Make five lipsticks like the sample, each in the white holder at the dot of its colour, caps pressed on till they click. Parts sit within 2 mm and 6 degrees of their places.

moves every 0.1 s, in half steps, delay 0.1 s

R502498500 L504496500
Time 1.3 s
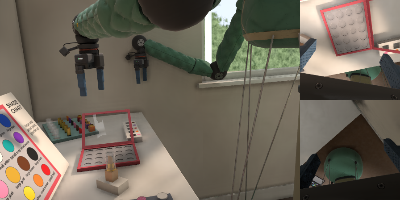C512 R483542603500600500528500596110e599533624 L446530461500600500529500596110e510474351

B500503497
L502496502 B502510491
B504520482
R500498498 B505529474
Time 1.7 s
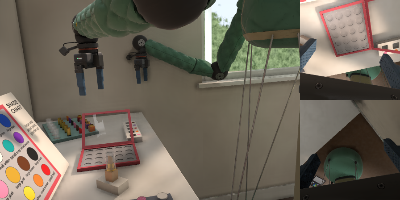C512 R484542603500600500530500595110e599533623 L444529462500600500530500595110e507474351

B507537467
B508543462
B509548457
B510550455
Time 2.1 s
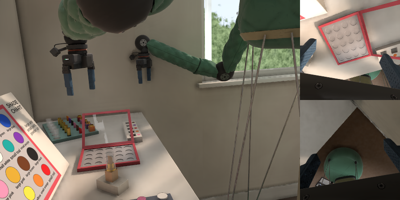C512 R488542603500600500540500592110e605533611 L433530467500600500540500591110e486474350

B510549455
B509548457
B508542462
B507536468
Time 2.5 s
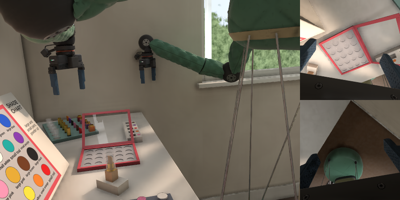C512 R493542602500600500552499585110e610533595 L421530474501600500552500585110e458474352

B505528475
B503519482
B501509492
hold
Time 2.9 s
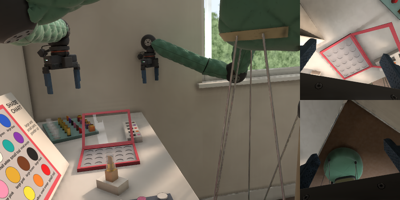C512 R496542601500600500558499582110e613533585 L415530479500600500558500581110e441474355

L504496500
hold
hold
hold
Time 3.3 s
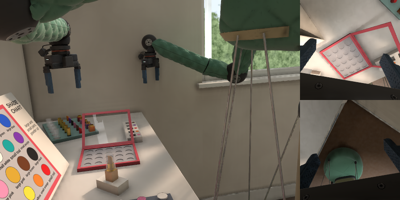C512 R496542602500600500558500582110e613533584 L416530479500600500558500581110e440474355

hold
hold
hold
hold
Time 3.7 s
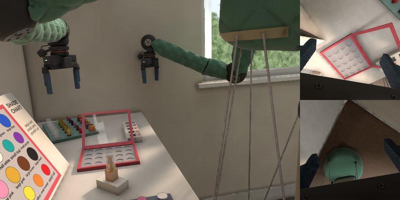C512 R496542601500600500558499582110e613533584 L415530479500600500558500582110e441474355

hold
R502496500
Re492496515 Le497510510
Re493496525 L502496498e495514509
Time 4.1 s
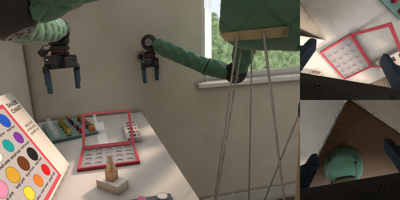C512 R496542601500600500558500582110e613533584 L415530479500600500558500582110e441474355

Re492498529 Le495518511
Re492500531 Le493520511
R504496500e492500535 Le493524511
Re491500539 L504494500e493528511
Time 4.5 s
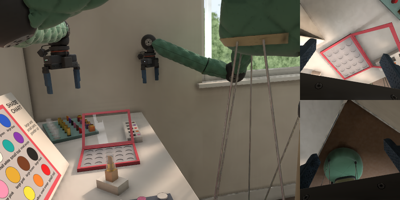C512 R496542601500600501558499582110e613533590 L415530479500600500558500582110e440476355

Re491500541 Le493530511
Re491502543 Le491532511
Re489502543 Le490532513
Re489502541 Le490534513
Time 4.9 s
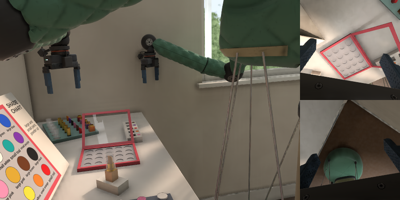C512 R496542601500600501558499582110e614533599 L415530479500600500558500582110e439481355

Re489500539 Le490534513
Re488500537 Le490532513
Re488502535 Le490532513
Re486504531 Le490534515
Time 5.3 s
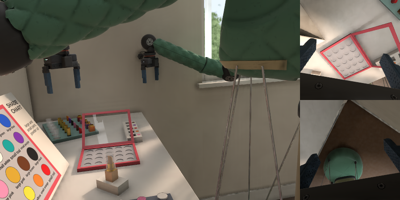C512 R496541601500600501558499582110e613533608 L415530479500600500558500582110e438487355

Re486504529 L502498500e490534515
R502498500e487506525 Le490532515
Re487506521 Le492528515
Re488502517 Le492524513
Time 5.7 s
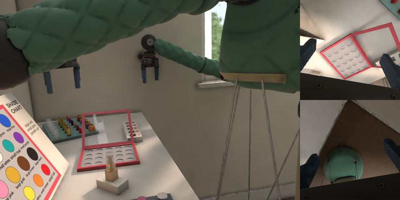C512 R496542601500600501558499582110e612534615 L415530479500600500558500582110e436493355

R504498500e490502513 L504498500e494520513
Re491502509 Le494518513
R502500500
R502500500
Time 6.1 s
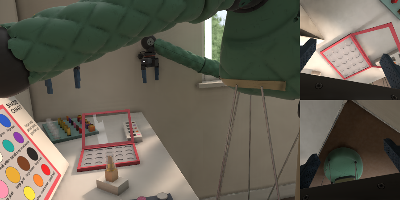C512 R496541601500600500558499582110e612534618 L415530479500600500558500582110e435497356

hold
hold
hold
R518498504507500511500e530482518 L511500507500516500475
R533498510516500520500e568460534 L518504516500532500500
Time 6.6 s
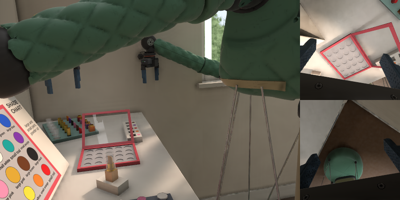C512 R496542601499600501558500582110e611535618 L415530479500600500559500581110e435497356

R545496513519500526500e590450537 L521504523500538500500
R547496514521500529500e597448530 L521504523500538500500
R547496514520500531500e597460516 L522506521500538500500
R545494513520500531500e594472503 L520506521500536502500
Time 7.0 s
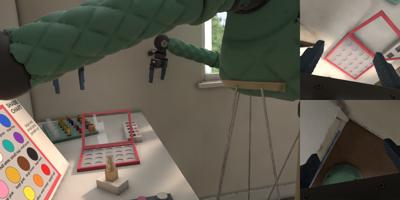C512 R505541604480597516558499581110e631524626 L420531484501600500580500561085e434499360

R545496511521500529500 L520506521500538500500
R545496511521500529500 L518504520500538500500
R545494511521500529500 L518506520500536500500
R547492512523500529500 L520506521500536500500
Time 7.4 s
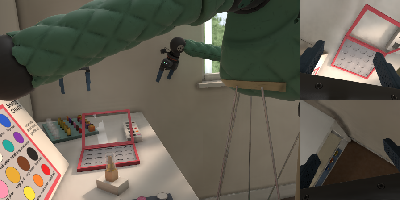C512 R515541607459586531558499581110e653517626 L423533488500600500594500535085e433500364

R545492511522500531500 L520506519500538500500
R545490511520500531500 L520506519500538500500
R547492510521500529500 L518506520502538500500
R545492509523500529500 L518506520502536500500
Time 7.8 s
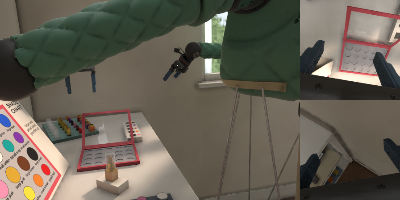C512 R524539610442569543559499581110e675506624 L428535493500600500600500507085e432501368

R545490509523500529500 L518506518500536500500
R547488510523500529500 L518506518500538500500
R547490508521500529500 L518506518500538500500
R547490508521500529500 L518508518500538500500
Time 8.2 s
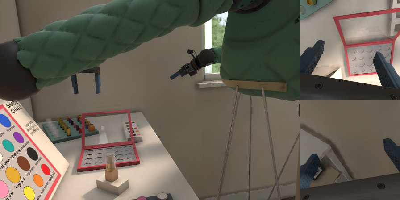C512 R535538613429546553559498581110e690491621 L431537498500600500598500478085e431502373

R547488508523500529500 L518506518500536500500
R547488508523500529500 L518506518500536500500
R549488508523500529500 L518506518502536500500
R550488506523502529500 L518506518502536500500e493496525
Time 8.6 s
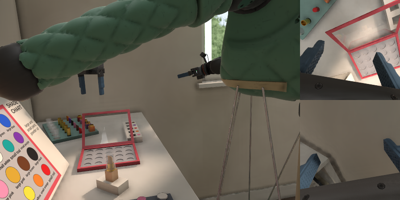C512 R545536615421521558559498581110e697475621 L435539503500600499587500452085e430503378

R550486504523502529500 L520506519500538500500e493498527
R550486506523500529500 L520506519500538500500
R546488506521500529500 L518506516500536500500
R540490503517500524500 L516506516500536500500
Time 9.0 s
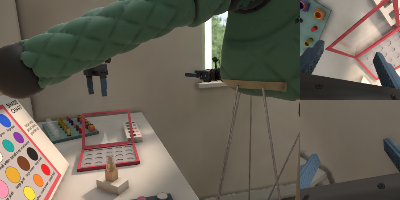C512 R556534616420494559559498581110e697467622 L440541507500600500570500429085e428503382

R526492501510500513500 L518506518500538500500
R508494499 L518506518502536500500
L518508518502536500500
L516506516500536500500
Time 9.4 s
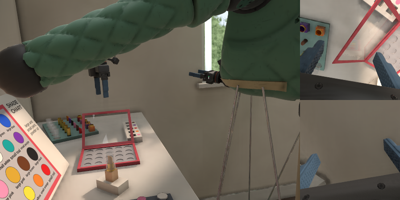C512 R560533617420483558559499580110e697466622 L443543512500600500547500412085e428503387

L511502509500522500500
hold
L502498496
R500496496
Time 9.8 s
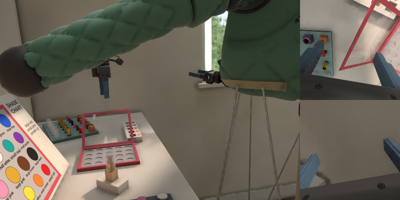C512 R560533617421483558559499580110e697466622 L445544514500600500535500406085e427504390

hold
hold
R500496496 L500496496
R501494494 L501496494
R502494496502500502500
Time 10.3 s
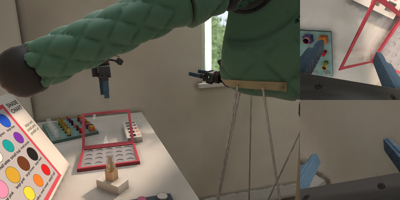C512 R560533617421483558560499580110e697466621 L445543514500600500535500406085e427504390

R502496496
R500498496500500500500
hold
L504500502500508500500
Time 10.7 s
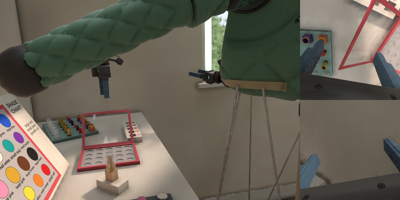C512 R560533616421483558559499580110e698467621 L445543514500600500535500406085e427504389

L511504511500524500500
L516506516500534500500
L518506518500538500500
R502496498 L520506519500538500500
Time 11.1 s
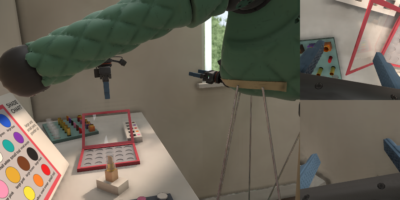C512 R560533616421483558560499580110e698467621 L448545517500600500517500401085e427504392

L520508519502538500500
L516508516502538500500
L516508516500538500500
L518508518500538500500
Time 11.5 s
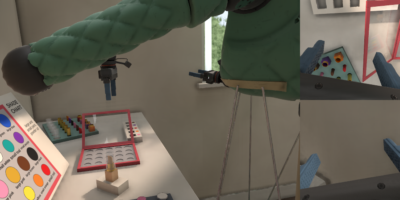C512 R560533617421483558560499580110e697467621 L451547521500600500487500401085e426504397

L518510518500536500500
L518510516500536500500
L518510516500536500500
L516508516502536500500
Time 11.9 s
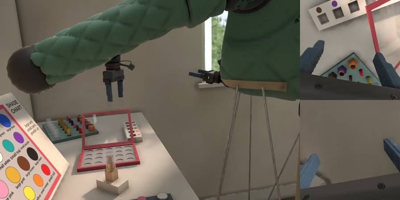C512 R560533617421483558560499580110e697467621 L455550526500600499460499408085e426504403

L516508516502538500500
L518510516500538500500
L518512518500536498500
L518512518500538498500
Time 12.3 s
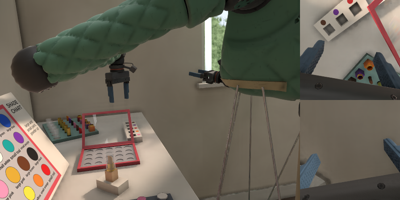C512 R560533617421483558560499580110e697467621 L459552530500600500435500424085e426504408

L514512514500538500500
L514512514502536500500
L516514516502536500500
L516514516500538500500
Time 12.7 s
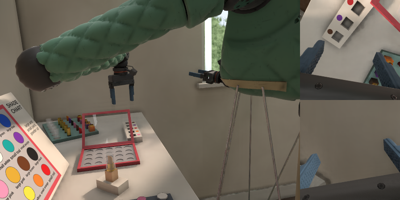C512 R560533617421483558560499580110e697467621 L462556534500600500416500445085e426504412

L514512514500536500500
L516514514500536500500
L516516514500538500500
L514516514502528500500
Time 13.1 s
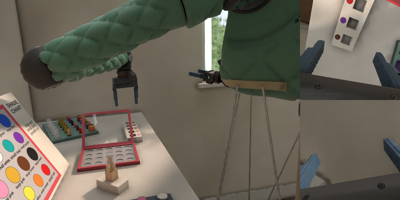C512 R560533617421483558560499580110e697467621 L466560538500600499404500472085e426504418

L513518512502512500500
L513520510
L509520509
L505514505
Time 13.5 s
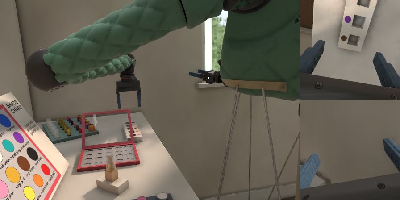C512 R560533617421483558560499580110e697467621 L469564541500600500402500481085e427506422

L502506500
hold
hold
hold
L497520490
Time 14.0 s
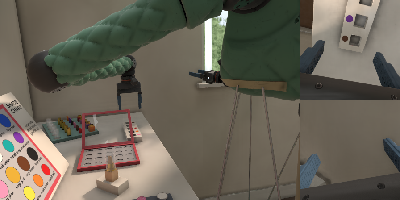C512 R560533617421483558560499580110e697467621 L469566542500600500402500481085e427507422

L494546483
L492572483
L494584485
L495570489500500500500
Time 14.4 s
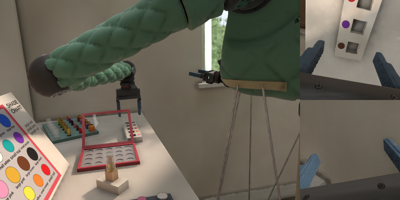C512 R560533617421483558559499580110e698467621 L468576539500600500402500481085e429511420

L500544496
L500518498
hold
hold
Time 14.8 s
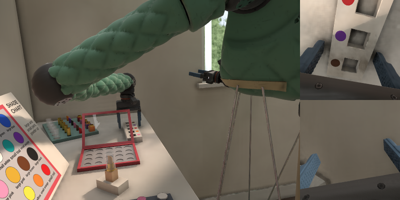C512 R560533617421483558560499580110e697467621 L467587538500600499402500481085e431515419

L502498498500500500469
hold
L500498498
hold
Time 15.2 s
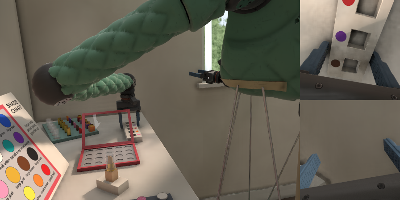C512 R560533617421483558559499580110e697467621 L467588538500600499402500481062e431515419

hold
hold
hold
L500496498500500500490
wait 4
L512496499
L524496503
L540496505
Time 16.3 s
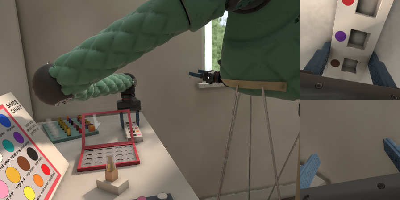C512 R560533617421483558560499580110e697467621 L469588539500600499402500481062e431515419

L546496506
L544496505
L532496504
L516496500
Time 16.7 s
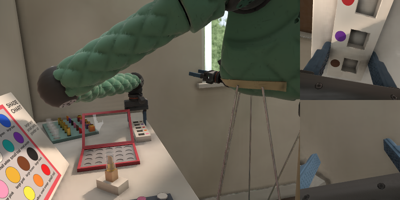C512 R560533617421483558560499580110e697467621 L477588540500600499402500481062e432518423

hold
hold
L502496498502500500514
L502496498502500500513
hold
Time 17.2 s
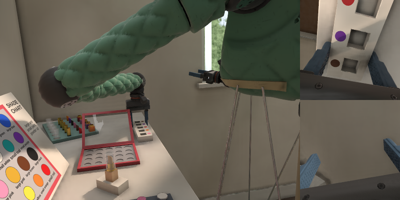C512 R560533617421483558560499580110e697467621 L479588541500600499402500482064e433518424

L498498498500498500500
hold
L500498498
hold
hold
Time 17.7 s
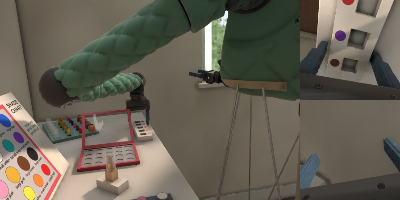C512 R560533617421483558559499580110e698467621 L478587541500600499402500481075e433518424

L500478498
L498458498500500500460
L492436499502494500460
L482422500500490500460
